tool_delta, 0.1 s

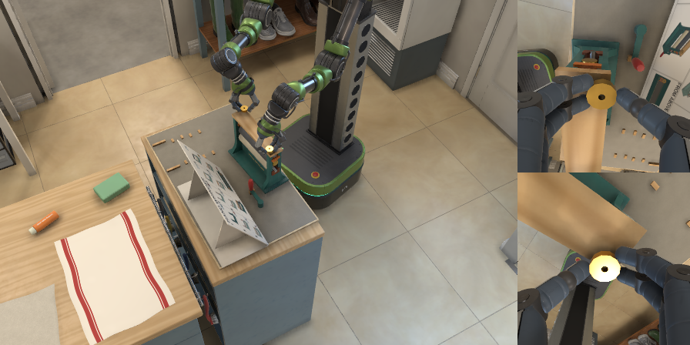R -86 1462 1466, -1 100 0, -96 -1 29, 24, tips 0 -21 144, 12 20 146, -12 19 146. L 9 1461 1251, 1 100 0, -83 1 -55, 22, tips 0 20 144, 12 -18 146, -12 -20 146. Base. Camera 2571, -2 79 62, 100 2 0

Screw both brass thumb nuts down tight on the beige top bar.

R500501500500500528481t500516494i500488496m500487496 L499500500500500528482t500485494i500512496m500514495 B500500500
